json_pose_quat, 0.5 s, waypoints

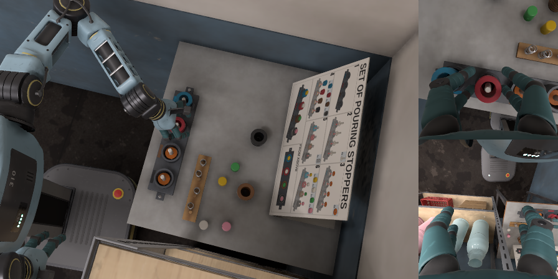R 234 -134 348, 0 0 -100, 0 100 0, 112, tips 19 -66 131, 19 66 131, -19 66 131, -19 -66 131. L 427 296 68, 42 4 -91, 10 -100 0, 43, tips 19 30 131, 19 -29 131, -19 -30 131, -19 30 131. Base. Camera 573 -37 1295, -5 24 -97, 99 16 -1
{"right": {"position": [0.234, -0.134, 0.348], "rotation": [0.001, 0.000, -1.000, 0.001], "gripper": 0.112, "thumb": [0.019, -0.066, 0.131], "index": [0.019, 0.066, 0.131], "middle": [-0.019, 0.066, 0.131], "ring": [-0.019, -0.066, 0.131]}, "left": {"position": [0.427, 0.296, 0.068], "rotation": [0.011, -0.975, -0.047, -0.215], "gripper": 0.043, "thumb": [0.019, 0.030, 0.131], "index": [0.019, -0.029, 0.131], "middle": [-0.019, -0.030, 0.131], "ring": [-0.019, 0.030, 0.131]}, "base": [0.000, 0.000, 0.000]}

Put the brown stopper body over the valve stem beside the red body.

{"right": {"position": [0.234, -0.133, 0.348]}, "left": {"rotation": [0.014, -0.975, -0.054, -0.214], "gripper": 0.061, "thumb": [0.019, 0.039, 0.131], "index": [0.019, -0.039, 0.131], "middle": [-0.019, -0.038, 0.130], "ring": [-0.019, 0.039, 0.131]}}
